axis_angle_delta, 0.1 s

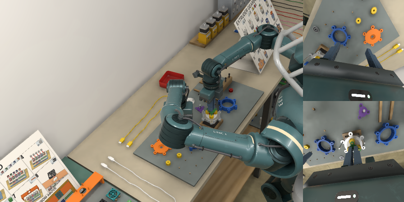R 423 17 111, -1 0 -100, 8 -100 0, 5. L 462 183 112, 1 -1 -100, 82 58 0, 78. Base. Camera -209 940 1193, 54 -50 -68, -74 -66 -10

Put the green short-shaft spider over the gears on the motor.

right position: 0.1 0.0 -0.3; rotation: -0.65 -0.22 -0.72 0.7; gripper: 0.0
left position: 0.0 0.0 0.0
